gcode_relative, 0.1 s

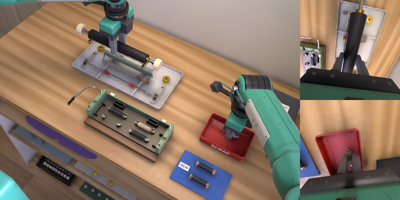R 642 -387 22, -1 0 -100, 100 1 -1, 13. L 666 33 133, -1 0 -100, 100 1 -1, 35. Base. Camera 102 -382 812, 52 27 -81, 51 -86 5

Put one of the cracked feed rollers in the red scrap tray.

T1 G91 G1 X0.0 Y0.0 Z0.0 A0.0 B0.0 C0.0 S0.0
T2 G91 G1 X0.0 Y0.0 Z0.0 A0.0 B0.0 C0.0 S0.0
